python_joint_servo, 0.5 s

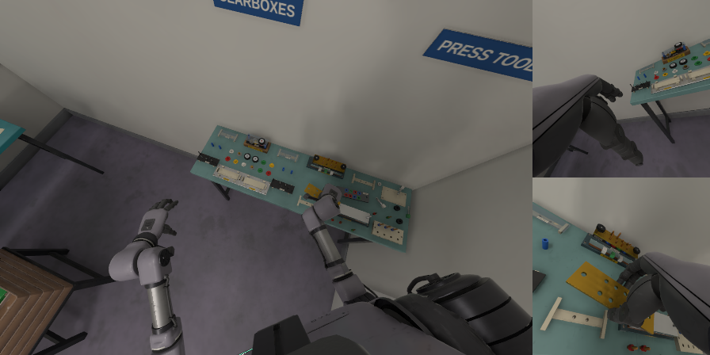R joints -19 -1 101 -35 -63 65, 334 -347 101, 0 -1 -100, 57 -82 1, 44, tips 15 17 125, 23 76 126, 5 76 125, -12 43 55, -28 40 51. L joints -14 14 123 22 -59 -7, 435 276 231, 21 -9 -97, -94 24 -22, 96, tips 15 12 123, 26 -105 124, 5 -106 125, -16 -106 122, -40 -102 103. Torso joints 646. Base. Camera 212 -19 933, 34 -12 -93, -35 -94 0
right.servo_j([-0.333, -0.021, 1.769, -0.613, -1.106, 1.140])
right.gripper.move(0.044)
right.move_thumb(0.015, 0.017, 0.125)
right.move_index(0.023, 0.076, 0.126)
right.move_middle(0.005, 0.076, 0.125)
right.move_ring(-0.012, 0.043, 0.055)
right.move_little(-0.028, 0.040, 0.051)
left.servo_j([-0.246, 0.247, 2.150, 0.382, -1.022, -0.117])
left.gripper.move(0.096)
left.move_thumb(0.015, 0.012, 0.123)
left.move_index(0.026, -0.105, 0.124)
left.move_middle(0.005, -0.106, 0.125)
left.move_ring(-0.016, -0.106, 0.122)
left.move_little(-0.040, -0.102, 0.103)
torso.move(0.646)
base.move(0.000, 0.000, 0.000)

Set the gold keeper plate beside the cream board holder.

right.servo_j([-0.351, -0.084, 1.598, -0.661, -0.816, 1.028])
right.gripper.move(0.029)
right.move_thumb(0.019, 0.053, 0.113)
right.move_index(0.021, 0.056, 0.121)
right.move_middle(0.005, 0.058, 0.119)
right.move_ring(-0.012, 0.042, 0.056)
left.servo_j([-0.245, 0.244, 2.149, 0.382, -1.022, -0.119])
